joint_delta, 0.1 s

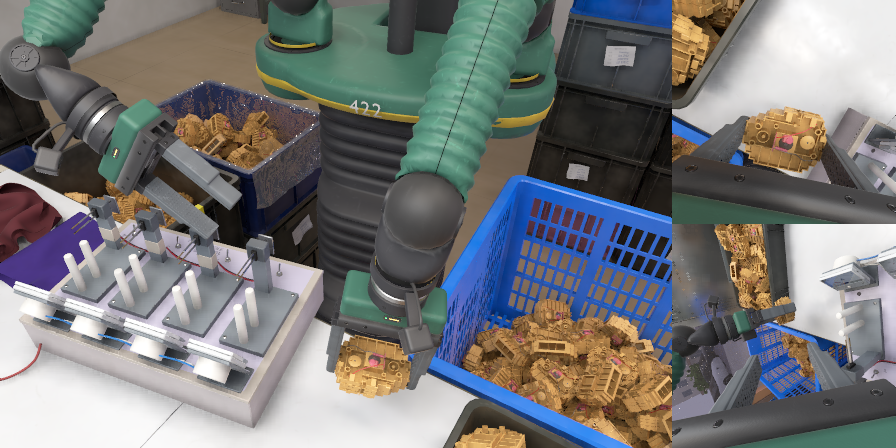R joints 11 46 4 83 53 74 -37, 561 -60 296, -4 81 -58, 2 -58 -81, 62. L joints 5 54 8 80 3 45 12, 586 158 134, 1 -15 -99, 25 -96 14, 90. Torso joints 679. Camera 962 275 685, -71 -31 -63, -40 92 -1

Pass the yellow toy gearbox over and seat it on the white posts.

R495501503501502493502500 L533489540506494508411496
